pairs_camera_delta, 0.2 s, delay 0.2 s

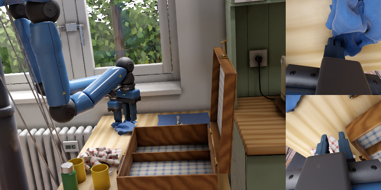R -52 95 1571, 10 95 28, 80 9 -59, 24. L -122 138 1849, 10 95 28, -44 29 -85, 2. Base. Camera 659, -10 -95 -28

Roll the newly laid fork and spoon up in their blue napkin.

R: position x=+0 y=+0 z=+0 | L: position x=-2 y=+4 z=-1 rotation rx=-0.1 ry=+0.0 rz=+0.3 grip=+3 | base forward=+0 left=+0 turn_left=+0.0
